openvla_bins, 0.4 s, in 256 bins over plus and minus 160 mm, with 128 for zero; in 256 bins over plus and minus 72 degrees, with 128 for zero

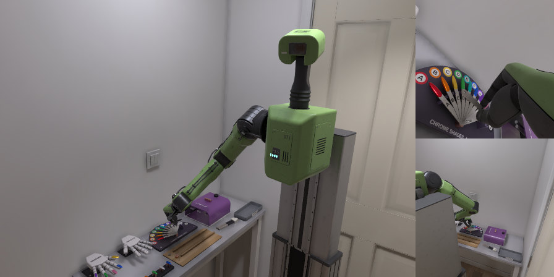R -171 415 1532, 14 82 55, -70 -31 64, 0, tips 15 36 124, 16 58 125, 7 44 72, -10 41 64. Base. Camera 902, 3 -96 -26

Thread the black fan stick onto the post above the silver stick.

148 113 159 131 99 107 0 128 128 128 128 128 128 128 128 128 128 128 128 128 128 128
